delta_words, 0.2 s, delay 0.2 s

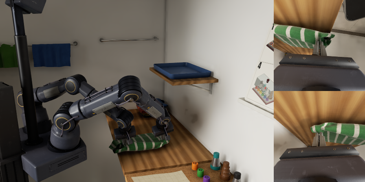R 143 659 1336, 8 82 56, -95 24 -22, 1. L -74 660 1286, -5 84 54, -97 9 -22, 2. Base. Camera 729, 0 27 96, 100 1 0

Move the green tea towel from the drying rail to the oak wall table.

R right 8 down 17 near 34 tipaway 1 tipleft 2 close 1 L right 8 down 17 near 35 tipaway 1 tipleft 1 close 2 B500500500
